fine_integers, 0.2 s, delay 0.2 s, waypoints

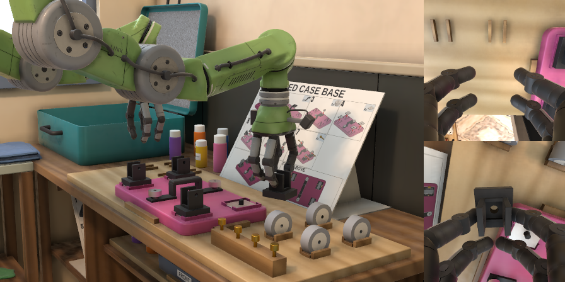R 582 -121 101, 1 0 -100, -94 -33 -1, 29, tips 18 -22 146, 18 23 146, -18 8 142, -18 -9 143. L 494 288 134, 0 0 -100, -1 -100 0, 43, tips 18 30 146, 18 -29 146, -18 -29 146, -18 29 146. Base. Camera -167 -1060 404, 53 83 -19, 84 -54 0
58182,-12052,10104,-25630,18104,-68,2867,1846,-2210,14616,1842,2257,14635,-1842,842,14241,-1842,-927,14277,49447,28813,13448,-31409,155,29,4285,1816,2950,14637,1842,-2935,14640,-1842,-2878,14608,-1842,2854,14626,0,0,0

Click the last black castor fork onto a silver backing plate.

53253,-10829,10244,-30609,7106,-70,1420,1846,-1256,14328,1842,864,14230,-1842,801,14192,-1842,-911,14279,49446,28881,13457,-31341,120,15,4309,1815,2926,14729,1842,-2924,14725,-1842,-2841,14608,-1842,2770,14551,-30,30,1
